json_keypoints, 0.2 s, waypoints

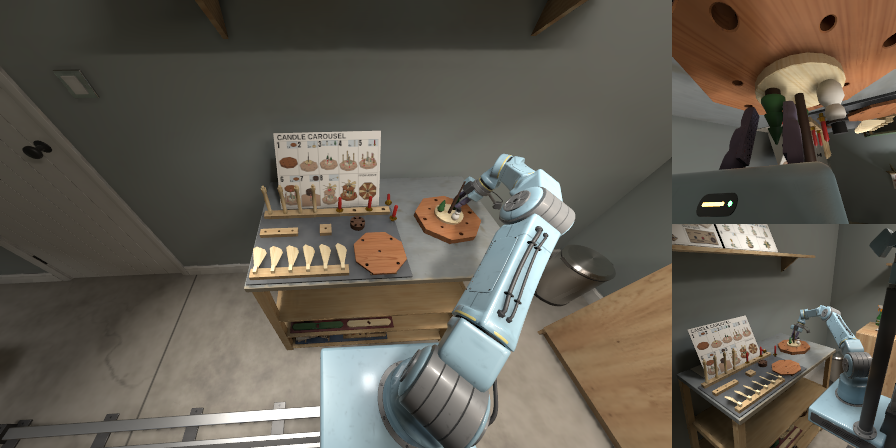R 645 -324 74, 10 44 -89, -97 26 1, 30. Base. Camera 19 181 661, 68 -3 -73, -5 -100 0
{"arm": {"points": [632.7, -376.3, 181.1, 669.0, -330.3, 73.5, 621.0, -317.6, 74.2]}, "base": [0.0, 0.0, 0.000]}

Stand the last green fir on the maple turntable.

{"arm": {"points": [631.7, -376.2, 184.2, 668.2, -330.3, 76.5, 619.8, -317.5, 77.2]}, "base": [0.0, -0.1, 0.000]}
